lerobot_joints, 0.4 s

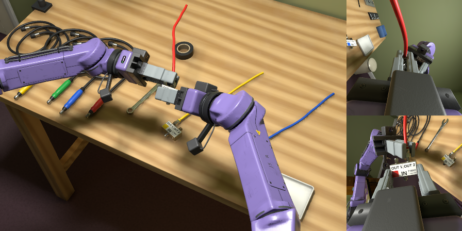R joints 108 31 75 82 148 50 153, 576 48 1052, 5 90 -43, 60 -37 -71, 54. L joints 89 51 88 87 17 -47 -17, 616 82 1054, 25 -97 1, -38 -8 92, 11. Torso joints 660. Camera 92 -438 1865, 43 44 -79, 63 -77 -8
{"right_j1.pos": 108.0, "right_j2.pos": 31.2, "right_j3.pos": 75.3, "right_j4.pos": 81.9, "right_j5.pos": 147.9, "right_j6.pos": 50.5, "right_j7.pos": 153.1, "right_grip.pos": 57, "left_j1.pos": 89.1, "left_j2.pos": 51.0, "left_j3.pos": 87.5, "left_j4.pos": 86.6, "left_j5.pos": 16.9, "left_j6.pos": -46.8, "left_j7.pos": -16.5, "left_grip.pos": 11, "t1.pos": 660.0}

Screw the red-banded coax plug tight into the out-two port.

{"right_j1.pos": 107.4, "right_j2.pos": 31.8, "right_j3.pos": 76.0, "right_j4.pos": 82.4, "right_j5.pos": 148.3, "right_j6.pos": 50.3, "right_j7.pos": 152.2, "right_grip.pos": 47, "left_j1.pos": 72.0, "left_j2.pos": 40.4, "left_j3.pos": 102.2, "left_j4.pos": 70.9, "left_j5.pos": 34.7, "left_j6.pos": -72.2, "left_j7.pos": -32.2, "left_grip.pos": 8, "t1.pos": 660.1}
